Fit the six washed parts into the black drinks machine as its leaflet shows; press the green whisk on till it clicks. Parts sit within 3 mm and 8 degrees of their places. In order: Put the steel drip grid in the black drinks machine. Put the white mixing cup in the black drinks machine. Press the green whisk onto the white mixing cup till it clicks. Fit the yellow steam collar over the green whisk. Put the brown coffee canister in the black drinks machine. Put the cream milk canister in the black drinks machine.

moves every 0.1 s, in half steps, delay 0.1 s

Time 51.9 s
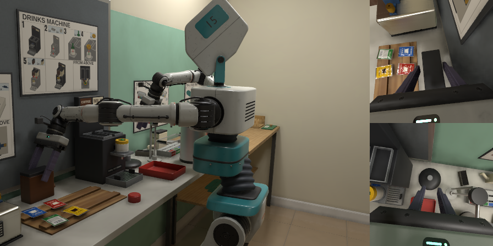C509 R446571661465592516543501590038e525503700 L362602546477587456411500546066e436535529

L500500500500500500490
L500496500500500500490
L503470502502504501490
L510438508503510499500
L529416521506524494500
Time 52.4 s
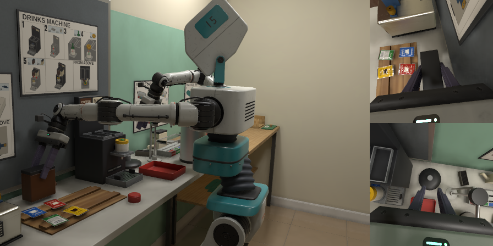C509 R445571661466593516543500590038e525504700 L363598546476587457412500548054e436534528

L549406536508542490500
L558402544509552491500
L560400549509556491500
L556398556507558492500
L546396562506558497500
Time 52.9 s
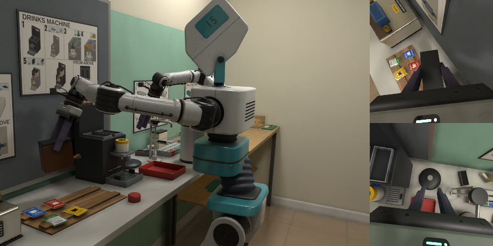C509 R446571661466592516543501590038e525504700 L376572557467591476442500581054e439521511

L534396570504558500500
L531400577503556502500
L544418586504552505500
L559438590502548508500
L567462597500550512500
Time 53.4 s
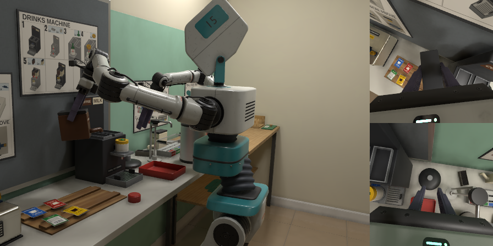C509 R446571661466592516543500590038e525503700 L388547578459591500491496600054e442511511

L568484604501554514500
L563496604500554516500
L552502595500548516500e497496526
L522512572500534512500
L491518545499518506500
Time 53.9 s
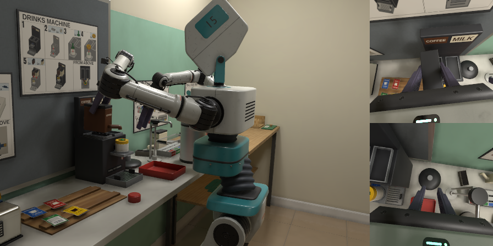C509 R446571661466592516543500590038e525503700 L404544605451584521539499592054e441509518

L486514522
L494502506502502501500
L500496500
hold
L498500499
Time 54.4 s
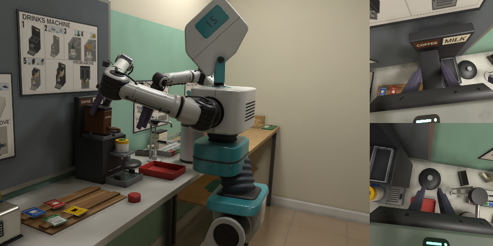C509 R446571661465592516543500590038e525503700 L402547609450583524544500590054e440510521

L498504499
L498510499
R500500500 L501514498
L504516497
L503514499499500497500
